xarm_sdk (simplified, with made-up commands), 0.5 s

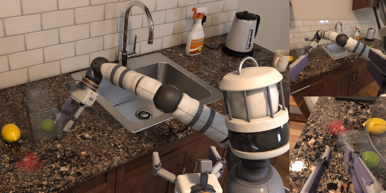R 632 -207 998, 39 56 -73, 82 -58 0, 28. L 241 84 1203, 28 -96 -7, -96 -28 -1, 120. Camera 289 711 1746, 7 -84 -54, -99 -14 9
right.set_servo_cartesian([631.9, -207.3, 997.7, 180.0, -42.9, 54.8])
right.set_gripper_position(197)
left.set_servo_cartesian([241.0, 84.2, 1203.3, -170.3, -86.0, -83.2])
left.set_gripper_position(850)

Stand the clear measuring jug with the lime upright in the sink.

right.set_servo_cartesian([642.9, -192.5, 983.5, 179.9, -42.9, 54.8])
right.set_gripper_position(0)
left.set_servo_cartesian([241.1, 84.3, 1203.2, -170.3, -86.0, -83.2])
